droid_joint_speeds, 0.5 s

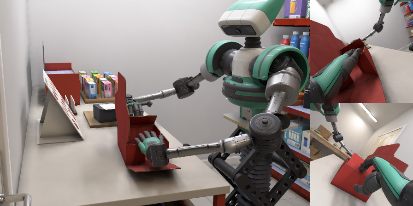R joints 32 51 -37 85 144 -68 -94, 461 -151 961, 7 75 -66, 4 66 75, 48, tips 15 15 124, 24 79 125, 6 78 125, -10 40 66, -21 39 60. L joints 50 41 -59 70 137 -72 -88, 463 87 896, -18 -59 -79, -1 80 -60, 28, tips 51 -105 75, 27 -143 97, 4 -153 102, -18 -145 97, -40 -122 86. Torso joints 296. Base. Camera 839 1270 1379, -29 -93 -22, -95 30 1

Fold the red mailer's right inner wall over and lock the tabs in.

[0.00, -0.02, -0.01, -0.02, -0.01, 0.00, -0.01, 0.47, 0.000, 0.000, 0.000, -0.001, -0.009, -0.002, 0.000, 0.003, 0.000, 0.000, 0.000, 0.000, 0.000, 0.000, 0.000, 0.05, -0.02, -0.02, -0.03, 0.02, -0.07, 0.18, 0.69, 0.000, 0.000, 0.000, 0.000, 0.000, 0.000, 0.000, 0.000, 0.000, 0.000, 0.000, 0.000, -0.001, -0.003, -0.003, 0.000, 0.000, 0.000, 0.002]
